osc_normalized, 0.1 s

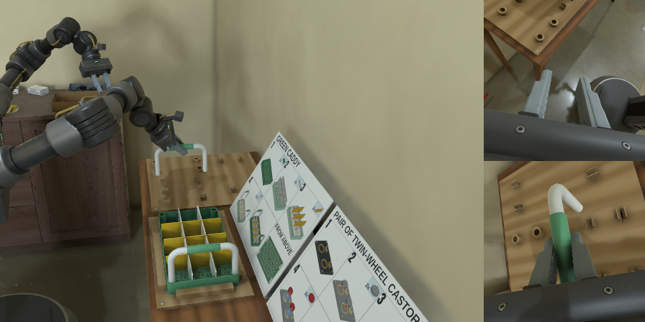R 670 -133 967, 64 15 -75, -16 -93 -32, 18. L 493 288 1062, 20 -69 -69, -96 -27 0, 31. Base. Camera 290 -1487 1606, 36 82 -44, 92 -39 3

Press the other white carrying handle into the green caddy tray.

[-0.030, -0.142, 0.004, 0.000, 0.000, 0.000, 1.00, 0.000, 0.000, 0.000, 0.000, 0.000, 0.000, 0.43, 0.000, 0.000, 0.000]
